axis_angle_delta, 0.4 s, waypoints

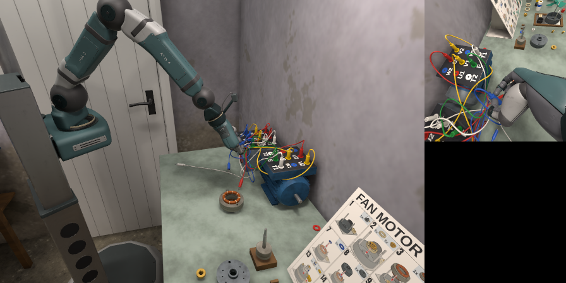R 492 -424 188, 74 8 -67, -43 -71 -56, 1, tips 15 35 106, 18 57 108, 6 45 62. Base. Camera -112 -967 657, 56 67 -49, 75 -66 -3

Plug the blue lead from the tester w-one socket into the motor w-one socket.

position: 2.1 -8.2 3.9; rotation: -0.90 -0.38 0.19 17.6; gripper: 0.0; thumb: 0.2 1.6 -0.9; index: 0.4 -1.7 -1.2; middle: 0.0 -0.1 0.1
base: 0.0 0.0 0.0
